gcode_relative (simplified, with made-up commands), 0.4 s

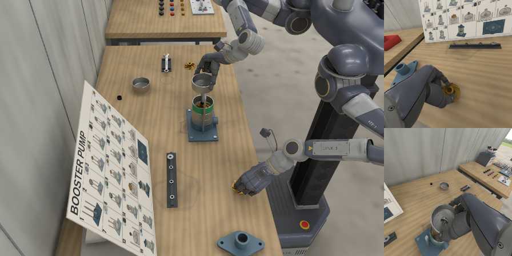R 460 -6 230, 34 19 -92, 50 -87 0, 56, tips 15 0 126, 14 96 126, 6 45 62, -10 43 56, -22 41 51. L 348 319 24, 22 -33 -92, -83 -56 1, 11, tips 15 -28 125, 15 -66 125, 6 -43 74, -10 -40 66, -21 -39 59. Base. Camera 586 985 959, -6 -71 -70, -100 7 2

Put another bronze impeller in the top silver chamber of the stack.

T1 G91 G1 X0.2 Y-0.4 Z-50.3 A0.0 B0.0 C0.0 S40.3
T1 M100 (thumb) -0.8 -3.3 -0.7
T2 G91 G1 X-0.5 Y0.1 Z-0.4 A0.0 B0.0 C0.0 S0.0
T2 M100 (thumb) 0.7 -5.3 -1.7
T2 M100 (index) 1.0 5.5 -1.5
T2 M100 (middle) 0.0 -0.4 -1.7
T2 M100 (ring) 0.2 0.1 -1.5
T2 M100 (little) -0.1 0.0 -1.0
